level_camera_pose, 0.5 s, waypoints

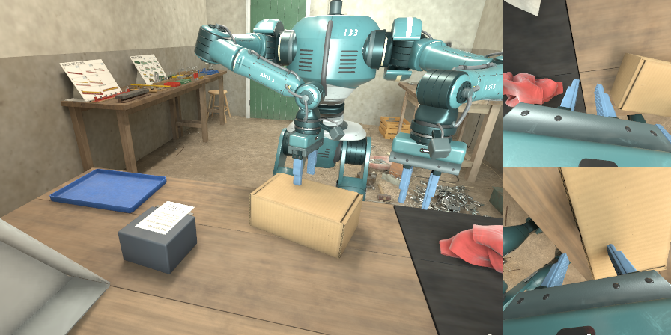R 143 337 715, 1 100 -2, -57 -1 -82, 72. L 317 287 502, 0 100 -1, -82 0 57, 30. Base. Camera 442, 0 40 91, 100 -1 0
R536584429501600498443499418072 L579572376500600499418500557030 B500500500

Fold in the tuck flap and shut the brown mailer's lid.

R536587429501600499443500418072 L579572375500600499418500557030
